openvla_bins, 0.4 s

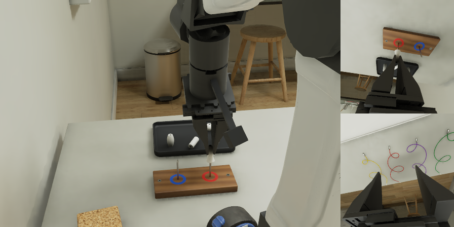R 703 -74 716, 2 83 56, -100 4 -3, 75. L 66 56 625, 5 73 68, -100 8 -1, 8. Camera 438, -3 -87 -50

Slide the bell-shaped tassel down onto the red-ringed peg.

128 128 128 128 128 128 255 128 130 129 129 128 128 10
